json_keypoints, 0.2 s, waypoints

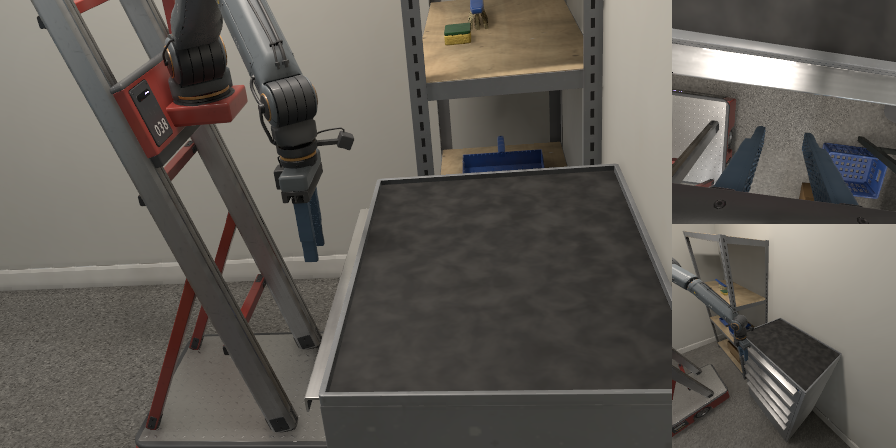R 392 -578 936, 0 0 -100, -1 -100 0, 49. Camera 712 -1792 1570, -20 88 -43, 98 15 -14
{"arm": {"points": [392.0, -578.2, 1056.4, 392.6, -543.5, 936.4, 392.1, -612.3, 936.3]}}

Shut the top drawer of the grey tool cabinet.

{"arm": {"points": [367.2, -578.9, 1094.8, 367.5, -531.5, 975.0, 366.9, -625.3, 974.6]}}
